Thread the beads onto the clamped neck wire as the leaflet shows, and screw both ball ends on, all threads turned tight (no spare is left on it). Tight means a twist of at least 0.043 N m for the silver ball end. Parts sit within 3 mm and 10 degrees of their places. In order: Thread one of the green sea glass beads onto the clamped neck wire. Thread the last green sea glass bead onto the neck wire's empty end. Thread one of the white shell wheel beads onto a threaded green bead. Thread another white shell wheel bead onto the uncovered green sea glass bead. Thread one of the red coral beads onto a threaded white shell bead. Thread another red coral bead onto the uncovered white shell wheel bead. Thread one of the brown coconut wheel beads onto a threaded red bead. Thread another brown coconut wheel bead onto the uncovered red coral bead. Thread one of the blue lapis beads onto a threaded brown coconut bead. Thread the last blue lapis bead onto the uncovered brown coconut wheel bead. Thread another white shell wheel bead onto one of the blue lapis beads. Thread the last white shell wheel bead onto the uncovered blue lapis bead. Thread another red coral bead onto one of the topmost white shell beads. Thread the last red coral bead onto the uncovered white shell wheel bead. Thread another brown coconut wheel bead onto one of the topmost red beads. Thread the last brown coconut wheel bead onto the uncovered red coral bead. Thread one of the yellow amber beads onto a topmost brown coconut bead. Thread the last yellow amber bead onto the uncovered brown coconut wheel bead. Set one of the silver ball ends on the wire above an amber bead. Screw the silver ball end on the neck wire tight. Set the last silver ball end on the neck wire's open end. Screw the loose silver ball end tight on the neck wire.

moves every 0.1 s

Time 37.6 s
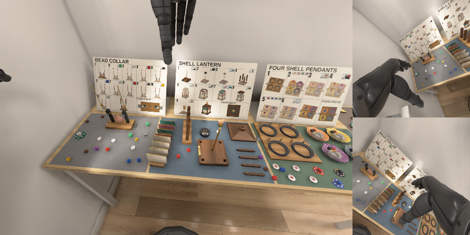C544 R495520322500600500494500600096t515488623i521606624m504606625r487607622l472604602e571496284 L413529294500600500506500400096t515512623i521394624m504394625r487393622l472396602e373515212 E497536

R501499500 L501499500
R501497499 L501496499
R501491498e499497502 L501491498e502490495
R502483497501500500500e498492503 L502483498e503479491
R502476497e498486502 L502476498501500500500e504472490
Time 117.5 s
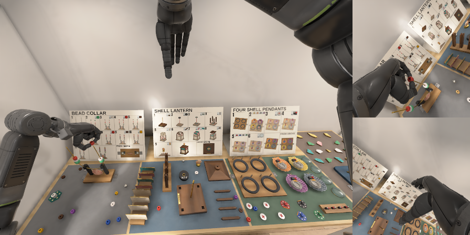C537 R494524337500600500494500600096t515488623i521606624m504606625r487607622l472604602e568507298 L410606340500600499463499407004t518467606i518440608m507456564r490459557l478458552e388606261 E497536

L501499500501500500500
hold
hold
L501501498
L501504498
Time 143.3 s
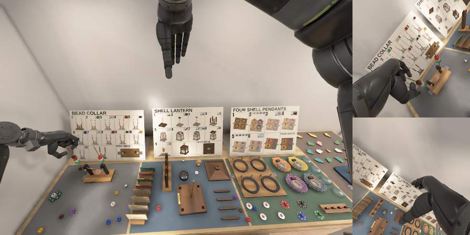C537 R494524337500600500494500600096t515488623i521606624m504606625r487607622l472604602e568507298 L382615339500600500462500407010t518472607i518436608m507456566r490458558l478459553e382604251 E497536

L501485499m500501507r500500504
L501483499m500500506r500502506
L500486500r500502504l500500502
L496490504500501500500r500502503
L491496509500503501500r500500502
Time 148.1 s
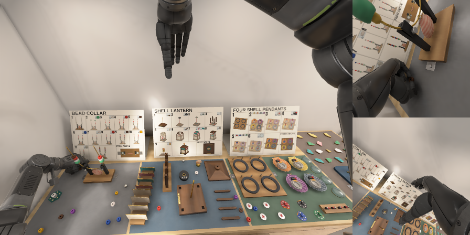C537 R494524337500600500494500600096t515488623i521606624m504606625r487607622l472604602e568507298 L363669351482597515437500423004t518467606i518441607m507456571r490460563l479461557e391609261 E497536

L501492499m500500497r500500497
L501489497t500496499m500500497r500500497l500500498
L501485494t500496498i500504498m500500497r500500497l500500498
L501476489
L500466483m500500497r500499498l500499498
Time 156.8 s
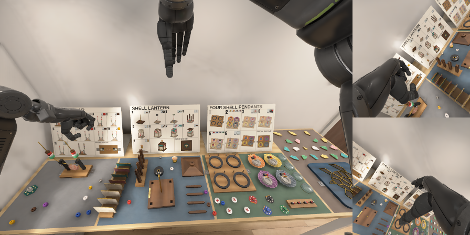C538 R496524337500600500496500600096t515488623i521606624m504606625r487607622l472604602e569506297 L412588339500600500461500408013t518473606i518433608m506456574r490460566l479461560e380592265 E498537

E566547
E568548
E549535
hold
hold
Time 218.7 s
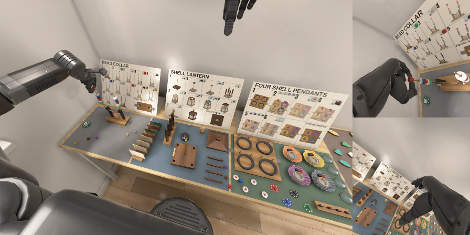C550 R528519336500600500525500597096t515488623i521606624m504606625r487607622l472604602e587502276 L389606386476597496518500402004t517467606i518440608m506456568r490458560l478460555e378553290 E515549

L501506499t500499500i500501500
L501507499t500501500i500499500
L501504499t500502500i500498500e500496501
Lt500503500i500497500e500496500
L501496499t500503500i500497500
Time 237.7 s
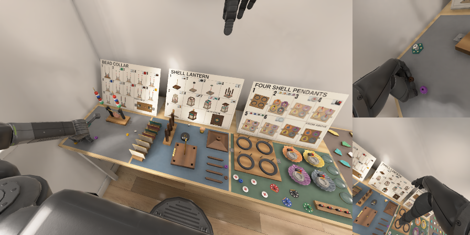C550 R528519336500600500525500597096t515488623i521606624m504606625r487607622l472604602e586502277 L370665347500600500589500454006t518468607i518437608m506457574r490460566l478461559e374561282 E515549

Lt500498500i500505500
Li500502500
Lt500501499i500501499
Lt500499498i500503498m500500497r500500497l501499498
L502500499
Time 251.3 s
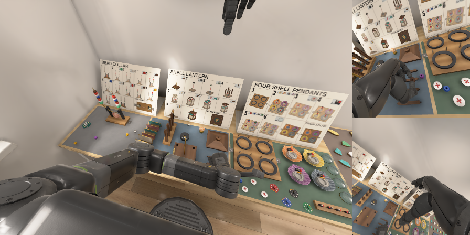C550 R528519336500600500525500597096t515488623i521606624m504606625r487607622l472604602e585502277 L551649304526597501503500400004t518467606i518441607m507456567r490458560l478459554e465614298 E515549

L474459528500501500500e477484525
L470460529e473484523
L466462530e470484521
L464464529500499500500e468484518
L462467528500498500500t499498499i500504499e466484516
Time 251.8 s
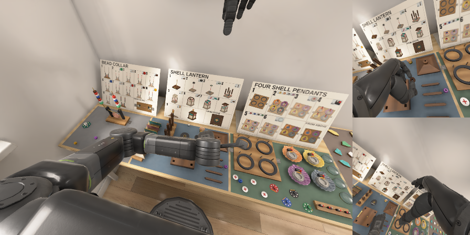C550 R528519336500600500525500597096t515488623i521606624m504606625r487607622l472604602e585502277 L535630318526597501503500400004t518467606i518441608m507456567r490458560l478459555e451606309 E515549

L460470528i500503499m500500501e464484513
L458472527500498500500e460484510
L456475526500497500500t500498499e459484507
L455477525500497501500e457483504
L454479525500497501500e455483500
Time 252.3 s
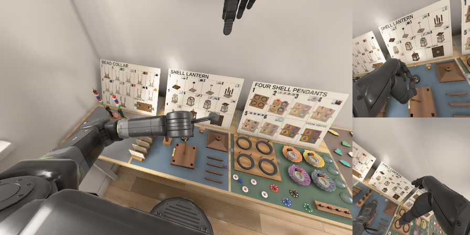C550 R528519336500600500525500597096t515488623i521606624m504606625r487607622l472604602e586502277 L513617332526597502508500400003t517467607i518441608m507456568r490458560l478459555e431597313 E515549

L452480525500497500500e452481496
L451483524500497500500
L450484524500497500500
L450486523500497500500
L450487523501497500500
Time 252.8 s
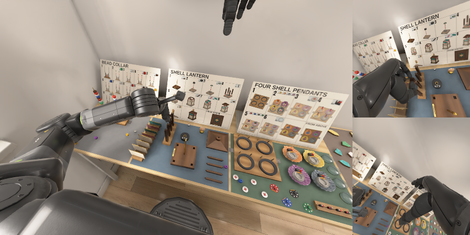C550 R528519336500600500525500597096t515488623i521606624m504606625r487607622l472604602e586502277 L490610344526597503512499401003t517467607i518441608m507456568r490458560l478459555e406588308 E515549

L450489522501497501500e456476479
L449490523500497501500
L449490523500498500500
L450492523500498500500
L449492523501498500500
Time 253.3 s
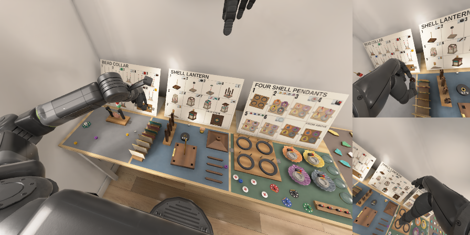C550 R528519336500600500525500597096t515488623i521606624m504606625r487607622l472604602e586502277 L461605358525597504517500401003t517467607i518441608m507456568r490458560l478459555e386575296 E515549

L450493523500498500500
L449493523500498500500
L450494523
L450494524
L452494524
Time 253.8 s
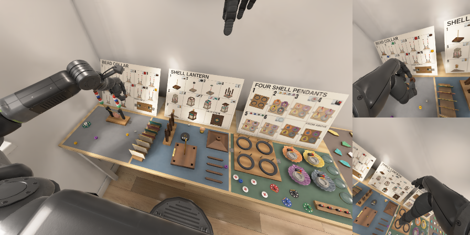C550 R528519336500600500525500597096t515488623i521606624m504606625r487607622l472604602e586502277 L435602370525597504519500402003t517467607i518441608m507456568r490458560l478459555e376565285 E515549

L456495522
L463495520501500500500
L470496516t501498498
L479497512t501497498i501504499m500500499l500500499
L487498507500501501500
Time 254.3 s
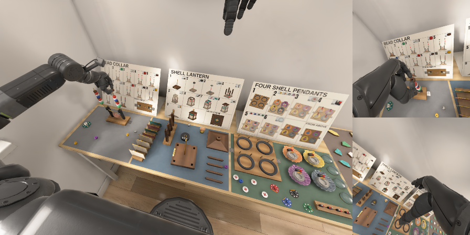C550 R528519336500600500525500597096t515488623i521606624m504606625r487607622l472604602e587502276 L418601379526597505518500402003t518467606i518441608m507456567r490458560l478459554e374562282 E515549

L494498504t500498499i500503499
Ll501500501
L501499499m500500501
Lr500501500
hold
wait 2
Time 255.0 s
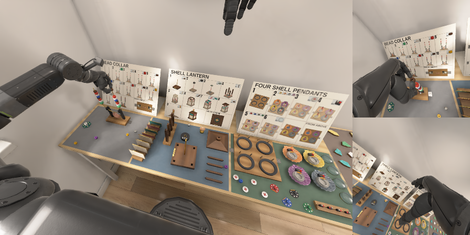C550 R528519336500600500525500597096t515488623i521606624m504606625r487607622l472604602e587502276 L417601380525597504518500402003t518467606i518441609m507456568r490459560l479459555e374562283 E515549

L502498498
hold
hold
hold
L501500499
L500501500
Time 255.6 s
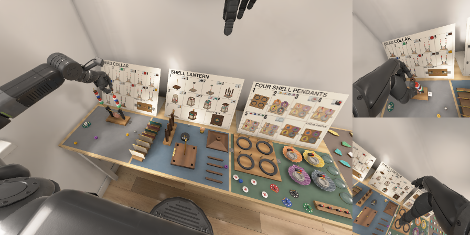C550 R528519336500600500525500597096t515488623i521606624m504606625r487607622l472604602e587502276 L417601379525597504518500402003t518467606i518441609m507456568r490459560l479459555e374562283 E515549

L500504499
L500507499
L501510499
L501511499
L501507499
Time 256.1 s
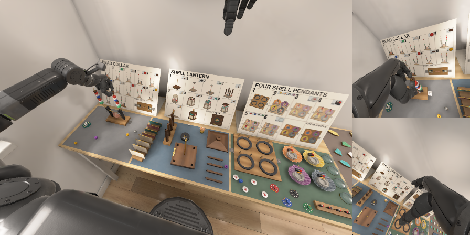C550 R528519336500600500525500597096t515488623i521606624m504606625r487607622l472604602e586502276 L417606379525597504517500402003t518467606i518441609m507456568r490459560l479459555e374563282 E515549

hold
hold
hold
L501503499t500499499i500502499
L501506499t500501500i500501500
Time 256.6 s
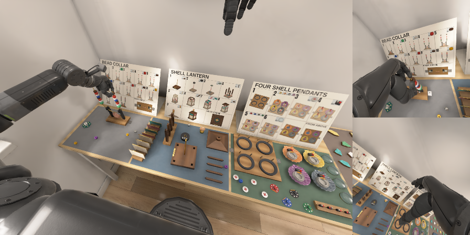C550 R528519336500600500525500597096t515488623i521606624m504606625r487607622l472604602e586502277 L417607379525597504518500402003t518467606i518441609m507456568r490459560l479459555e374563282 E515549

L501507499i500499500
L501504499t500502500i500498500
Lt500504500i499494500m500500501r500500501l500500501
L501497499t499504500i499494499m500500503r500500502l500501502
L501492499m500500505r500501504l500502503
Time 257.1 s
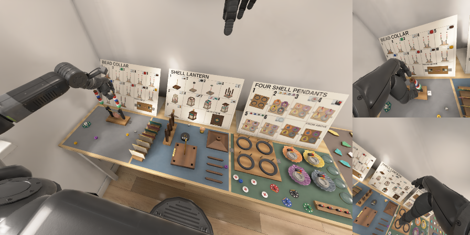C550 R528519336500600500525500597096t515488623i521606624m504606625r487607622l472604602e587502276 L417608379525597504518500402010t518471606i517436608m507456570r490459562l479460556e374564282 E515549

L501486499r500501504
L500481499m499500503l500500502
L501478499r500500502l500500502
L501481499m500500501
L501487499m500500501
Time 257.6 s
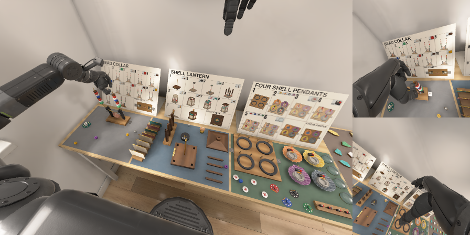C550 R528519336500600500525500597096t515488623i521606624m504606625r487607622l472604602e586502276 L417600379525597504518500402011t517472606i517434608m506456574r490460566l478461559e374562283 E515549

L501493499e499496499
hold
hold
L501499499
hold
Le501504501
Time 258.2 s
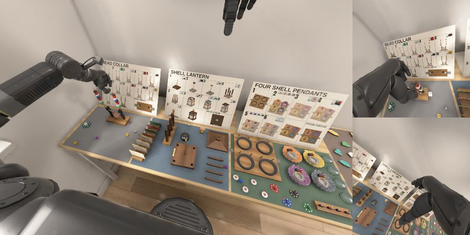C550 R528519336500600500525500597096t515488623i521606624m504606625r487607622l472604602e587502276 L417599379525597504518500402011t517472606i517434608m506456574r490460566l478461560e374562283 E515549

Le502510501
L501499499e503515501
Le504518501
Le505521501
Le507523502
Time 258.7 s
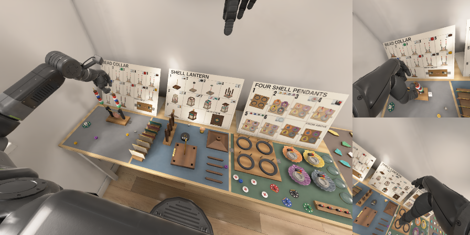C550 R528519336500600500525500597096t515488623i521606624m504606625r487607622l472604602e587502276 L417599379525597504518500402011t517472606i517434608m506456574r490460566l478461560e376569283 E515549

L501499499500500500500e509526503
Le512529504
Le515531505
Le516528506
hold
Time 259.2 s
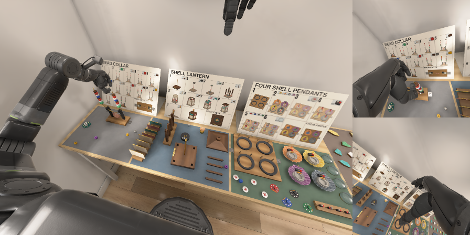C550 R528519336500600500525500597096t515488623i521606624m504606625r487607622l472604602e586502276 L417599380525597504517500402011t517472606i517434608m506456574r490460566l478461560e382583286 E515549

hold
hold
hold
L495499496500498500500
L489500492500495501500
L480502487500492502500
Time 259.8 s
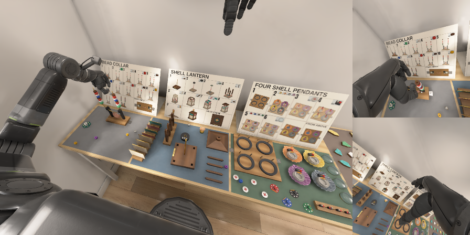C550 R528519336500600500525500597096t515488623i521606624m504606625r487607622l472604602e586502276 L416599379525597505519500402011t517472606i517434608m506456574r490460566l478461560e382584284 E515549

L472505482500488502500e487498477
L465509477499485503500e487500472
L463512474498483504500e490504471
L464515474498482505500
L467518475498481505500
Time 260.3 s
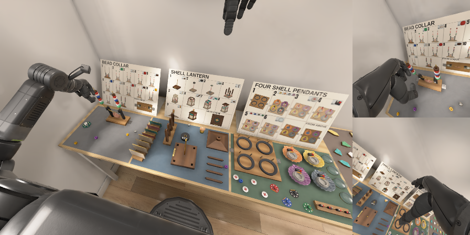C550 R528519336500600500525500597096t515488623i521606624m504606625r487607622l472604602e587502277 L399604369519598509542500409011t517472606i517434608m506456574r490460566l478461560e376585271 E515549

L470522476497481504500
L471524477497481504500
L473527478496482504500
L475528479496482504500
L476530480497482503500
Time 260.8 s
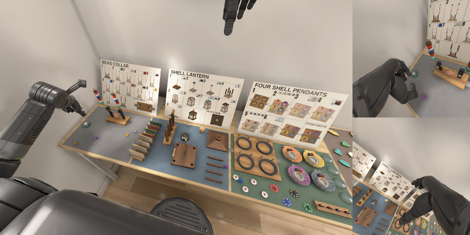C550 R528519336500600500525500597096t515488623i521606624m504606625r487607622l472604602e587502277 L383617357509599509570500428011t517472606i517434608m506456574r490460566l478461560e378592261 E515549

L477533481497481503500
L478534482496481503500e505510491
L478536482496481502500e505509493
L477536483497482502500
L477537484497482502500
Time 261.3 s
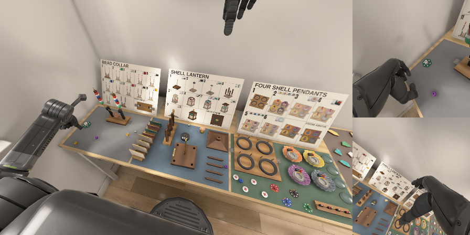C550 R528519336500600500525500597096t515488623i521606624m504606625r487607622l472604602e587502277 L369636347502600505591500458011t517472606i517434608m506456574r490460566l478461560e381599256 E515549

L478536485497483502500
L479534486497484501500
L482528489498486501500
L486523491499489501500
L490517494499493501500
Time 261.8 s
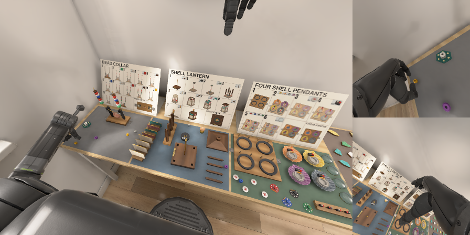C550 R528519336500600500525500597096t515488623i521606624m504606625r487607622l472604602e587502277 L359653340500600501599500483011t517472606i517434608m506456574r490460566l478461560e385604256 E515549

L493512495499495500500
L496508497
L498505497
L499503498
hold
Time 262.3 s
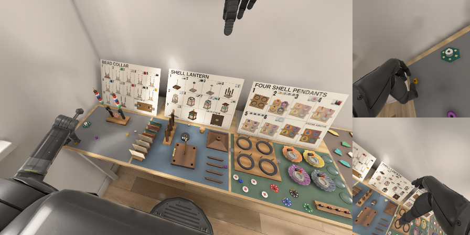C550 R528519336500600500525500597096t515488623i521606624m504606625r487607622l472604602e587502277 L356658339500600500599500488011t517472606i517434608m506456574r490460566l478461560e386606256 E515549

hold
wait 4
L501498501
hold
hold
hold
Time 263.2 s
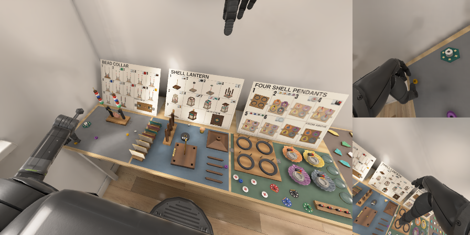C550 R528519336500600500525500597096t515488623i521606624m504606625r487607622l472604602e587502277 L356658339500600500599500487011t517472606i517434608m506456574r490460566l478461560e387606256 E515549

L500504499
L499510499e500501500
L499515499e502502501
L500514500e503503501
L501510500
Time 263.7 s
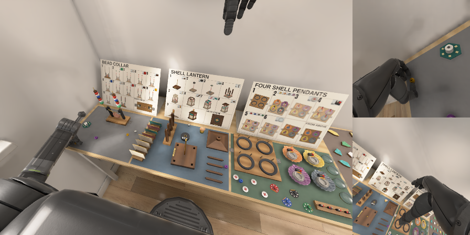C550 R528519336500600500525500597096t515488623i521606624m504606625r487607622l472604602e587502277 L356664339500600500599500487011t517472606i517434608m506456574r490460566l478461560e387607257 E515549

L501505500
L501501500
L501501500
hold
Li500500501
L501501500500500500500
hold
Lt500497500i500502501
Lt500495500i500504501
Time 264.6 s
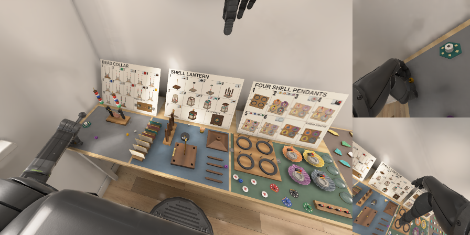C550 R528519336500600500525500597096t515488623i521606624m504606625r487607622l472604602e586502277 L356665339500600500599500488011t517472606i518435607m506456574r490460566l478461560e388607257 E515549

hold
Li500505500
L502501499t500498500i500505500
hold
Lt500498500i500504500
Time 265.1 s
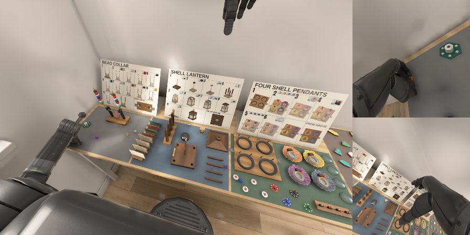C550 R528519336500600500525500597096t515488623i521606624m504606625r487607622l472604602e586502277 L355664339500600500599500488003t517466607i518440608m506456574r490460566l478461560e388607257 E515549

Lt500501500i500501500
Lt501499498i501503498m500500498r500500498l500499498
Lm500500497r500500497l501500497
Lt501497498i501504499m500500497l501499497
L501498500i500503500m500500497r500500497l501499497
L501496500m500500497r500500497l500500498
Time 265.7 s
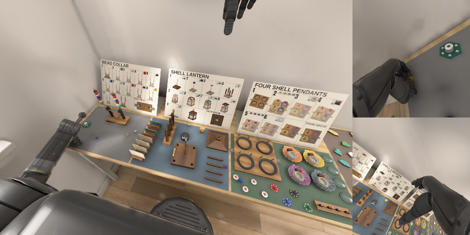C550 R528519336500600500525500597096t515488623i521606624m504606625r487607622l472604602e586502277 L356665339500600500599500488002t518466605i519441607m506456571r491460563l479460556e388607257 E515549

L501494500i500503499m500500497l500500498
L501492499t500497500i501504499m500500497r500500497l500500498
L501487499500502500500m500500497l500499498
L501481499500505500500
L501469500500510500500m500499498r499499499l500499499
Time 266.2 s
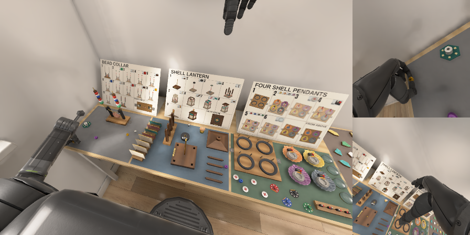C550 R528519336500600500525500597096t515488623i521606624m504606625r487607622l472604602e587502277 L356660339500600500599500484002t518466606i519441608m506456566r491460559l479460553e386605255 E515549

L501459499500513500500
L503450500500514500500e482477487
L506446500500514500500t500496498m500500499r500499499e483477490
L509444502500514500500e486479495
L512445505500513500500e489482500
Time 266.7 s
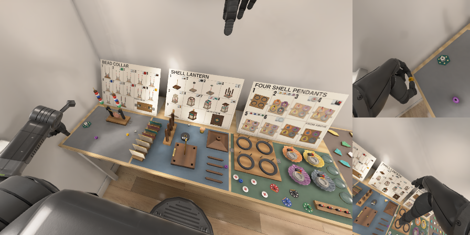C550 R528519336500600500525500597096t515488623i521606624m504606625r487607622l472604602e587502277 L358635339500600500592500461002t518466606i519441608m506456564r490459558l478459553e378595250 E515549

L516448510500512500500e490482508
L521450514500512500500e490482514
L525453519500513500500e491480520
L527458524500514500500e491476524
L528464530500516500500
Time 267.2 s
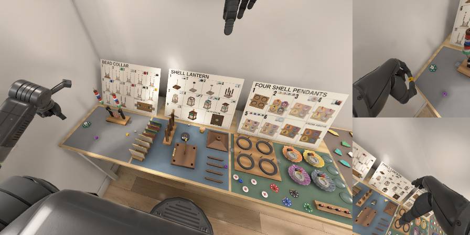C550 R528519336500600500525500597096t515488623i521606624m504606625r487607622l472604602e587502277 L369611347500600501581501441002t518466606i519441608m506456564r490458558l478459553e373585258 E515549

L528472533499518500500
L526478535500519499500
L524483535501519499500
L519489530501517499500
L516492527501515500500e496449515
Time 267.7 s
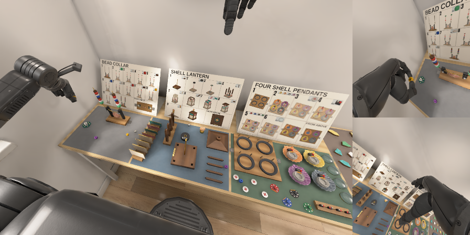C550 R528519336500600500525500597096t515488623i521606624m504606625r487607622l472604602e587502276 L381600364500600500558500419002t518466606i519441608m506456564r490458558l478459553e370567270 E515549

L513495524501514500500e498425512
L511495524501514500500e507415517
L511497526500515499500
L513499528500516499500
L512501527501515499500
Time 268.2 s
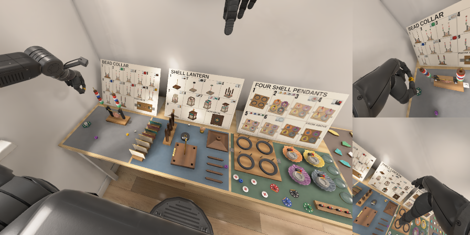C550 R528519336500600500525500597096t515488623i521606624m504606625r487607622l472604602e586502277 L387599377500600499535499406002t518466606i519441608m506456564r490458558l478459553e374534280 E515549

L509502523502512499500
L507502518501510500500
L505501512501507500500
L503500507501505500500
hold
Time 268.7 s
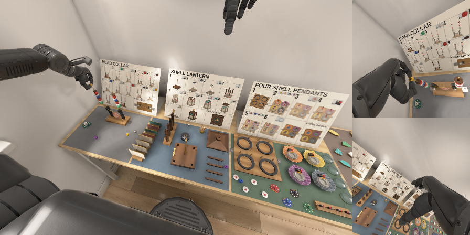C550 R528519336500600500525500597096t515488623i521606624m504606625r487607622l472604602e586502276 L390600386500600500519500402002t518466606i519441608m506456564r490458558l478459553e379530288 E515549

Lt501497499i500504497r500499500
L501499499
hold
hold
L501501498
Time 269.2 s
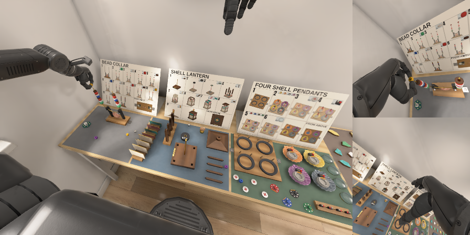C550 R528519336500600500525500597096t515488623i521606624m504606625r487607622l472604602e587502276 L390600387500600500518500402003t518466606i518442607m506456564r490458558l478459553e379530288 E515549

L501503498
L501506498
L500507498
L500508498
L501507498
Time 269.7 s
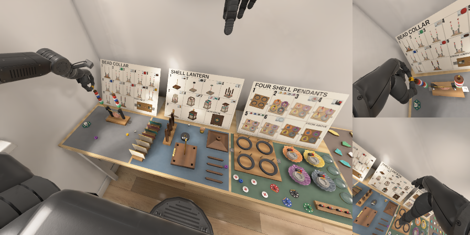C550 R528519336500600500525500597096t515488623i521606624m504606625r487607622l472604602e586502276 L390604386500600500518500402003t518466606i518442607m506456564r490458558l478459553e379531288 E515549

L501505499
hold
hold
hold
hold
hold
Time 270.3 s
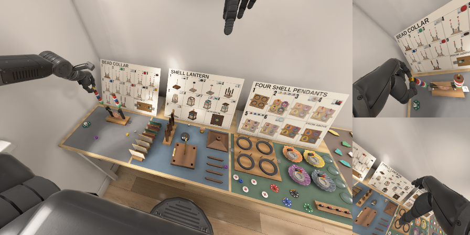C550 R528519336500600500525500597096t515488623i521606624m504606625r487607622l472604602e586502276 L390606386500600500518500402003t518467606i518442607m506456564r490458558l478459553e380532289 E515549

L500498498
hold
L500498498
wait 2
L500501498t499497499i501503499
L500504498t499499500i500501500
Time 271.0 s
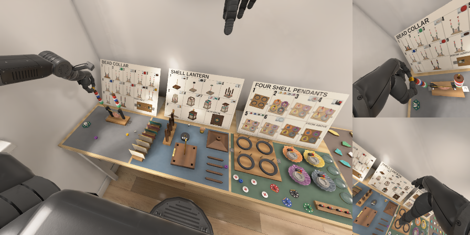C550 R528519336500600500525500597096t515488623i521606624m504606625r487607622l472604602e586502276 L390606386500600500518500402003t519467606i518442607m506456564r490458558l478459553e379532289 E515549

L500505498t500501500i500499500
hold
Lt501502500i500498500
L501497499t500503501i499498500
L502490498t500505500i499496500
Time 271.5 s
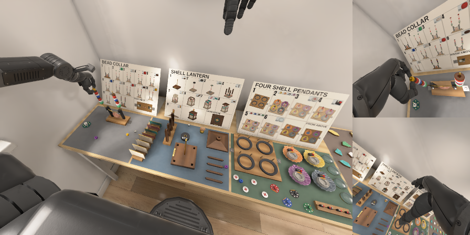C550 R528519336500600500525500597096t515488623i521606624m504606625r487607622l472604602e587502276 L390607386500600500518500402006t519469607i518439607m506456564r490458558l478459553e380532289 E515549

L501484497t499503500i499496500m500501503r500500502l500500502
L496482492m500500506r500502503l500501504
L490486484500499500500i500498500m500501507r500503504
L487495474500498500500m500500506r500502504l500500503
L487505467499497500500m500500504r500501503l500500502e476548465
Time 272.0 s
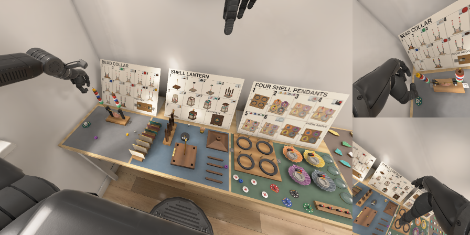C550 R528519336500600500525500597096t515488623i521606624m504606625r487607622l472604602e586502276 L386601380500600501520501402011t518472607i518435607m506457571r490460562l478460556e374536281 E515549

L491516464499496500500m500500503e479579462
L496524462500493500500r500500502l500500501e490592464
L503531462500491500500r500500502l500500501
L510535463500489501500
L520538469499490501500r500499502l501501502
